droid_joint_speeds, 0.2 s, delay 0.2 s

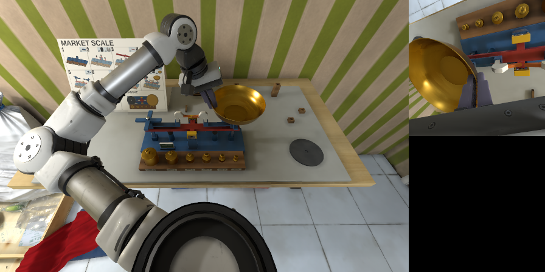R joints -63 89 66 115 69 94 122, 660 -26 218, 1 -37 -93, -1 93 -37, 5. Torso joints 651. Base. Head 0 52. Camera 245 0 585, 61 0 -79, 0 -100 0

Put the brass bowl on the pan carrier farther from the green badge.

[0.00, -0.02, 0.03, 0.01, 0.03, -0.01, 0.01, 1.00, 0.000, 0.000, 0.000, 0.00, 0.00, 0.00]
